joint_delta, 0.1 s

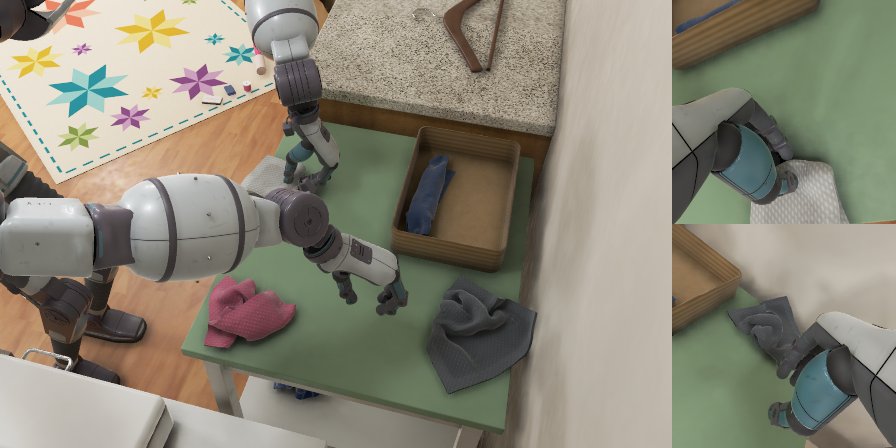R joints 137 39 -124 88 -107 42 -124, 901 -210 120, 0 0 -100, 100 9 0, 34, tips 21 31 153, 30 85 154, 6 85 154. L joints 124 41 -110 104 82 -71 80, 679 118 38, -49 -12 -86, -84 -22 50, 17, tips 22 -39 153, 30 -77 155, 6 -77 155. Torso joints 405. Camera 1004 -855 1079, -16 63 -76, 97 23 -1

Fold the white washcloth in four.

R500500500500500500500501t500500500i500500500m500500500 L503500504496503498493504t500501500i500498500m500498500
